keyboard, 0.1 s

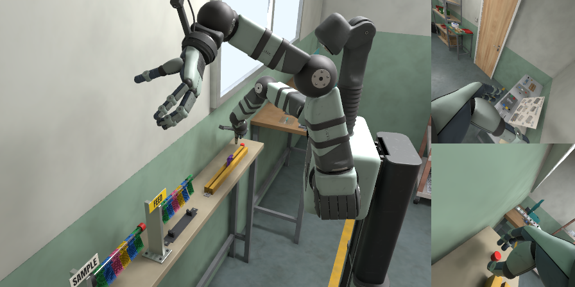R 121 867 1643, -10 96 25, 36 -20 91, 32, tips 13 17 105, 20 61 105, 5 61 105, -8 34 55. L -107 225 576, -86 43 -29, -45 -36 81, 81, tips 13 10 103, 18 -89 104, 3 -89 105, -11 -90 102. Base. Camera 1774, 0 48 88, 100 -1 0

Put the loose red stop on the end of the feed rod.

R> j1 x1
